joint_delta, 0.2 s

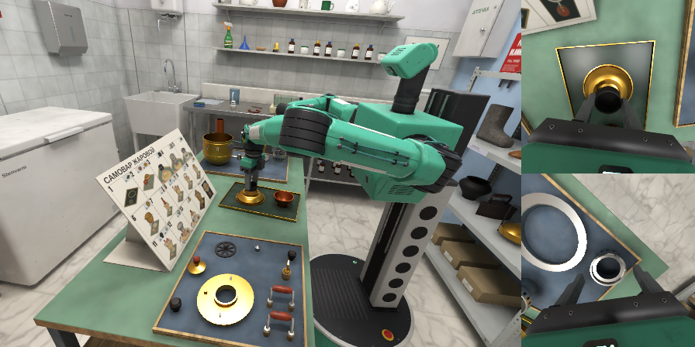R joints 102 85 -104 127 -91 88 -90, 415 -413 78, 0 0 -100, -73 -68 0, 91. L joints 106 15 -112 96 104 -71 48, 559 0 71, 0 0 -100, -47 -88 0, 47. Torso joints 535. Base. Camera 557 852 541, -3 -90 -44, -100 0 8

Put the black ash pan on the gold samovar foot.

R494500497501494494501500 L497500498502496503502490 B500500500
